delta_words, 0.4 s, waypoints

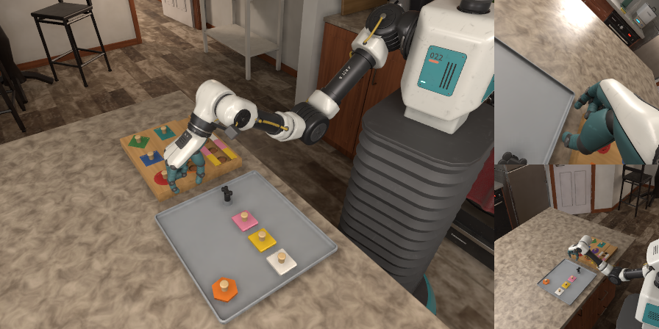R -153 585 629, 0 100 -1, -83 0 -56, 28, tips 16 17 124, 16 77 125, 6 43 74, -10 40 66, -22 39 59. Base. Camera 662, -1 64 77, 100 1 0

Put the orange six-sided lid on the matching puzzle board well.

R right 60 near 146 ccw 7t500500500i500500500m500500499r500500500l500500500 B500500500
